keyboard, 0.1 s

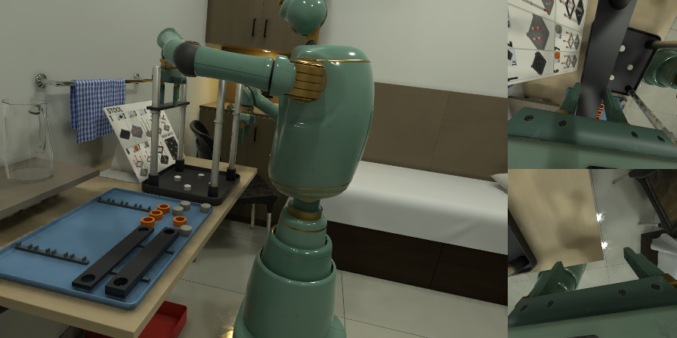R -12 332 1549, 0 100 0, 19 0 98, 110. L -291 166 1232, 0 100 -1, 98 0 -21, 41. Base. Camera 1231, 3 29 96, 99 -11 0

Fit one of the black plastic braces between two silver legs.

L> f1 x10
